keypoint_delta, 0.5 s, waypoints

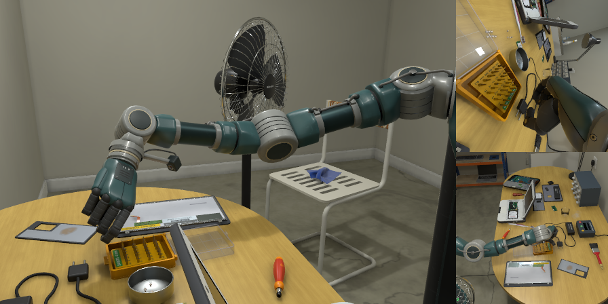R -229 355 651, -49 84 -24, 37 -4 -93, 10, tips 18 29 106, 18 65 108, 7 44 74, -10 40 66, -21 39 60. Camera 413, 0 29 96, 100 0 0

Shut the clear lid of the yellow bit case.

R510490506524514512527514504t500499500i500500500m500500500r500501500l500500500
